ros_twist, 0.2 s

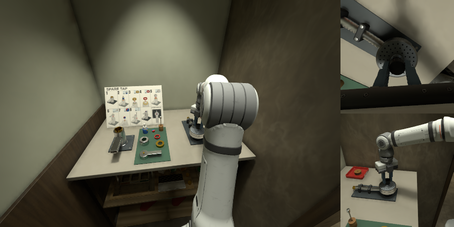R 496 -240 957, -1 2 -100, -90 -43 0, 30. Base. Camera 9 119 1369, 82 -29 -49, -34 -94 0

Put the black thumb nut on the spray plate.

twist: {linear: {x: 0.001, y: 0.003, z: 0.000}, angular: {x: 0.01, y: 0.04, z: -1.72}}
gripper: {position: 0.000}
cmd_vel: {linear: {x: 0.000, y: 0.000}, angular: {z: 0.00}}
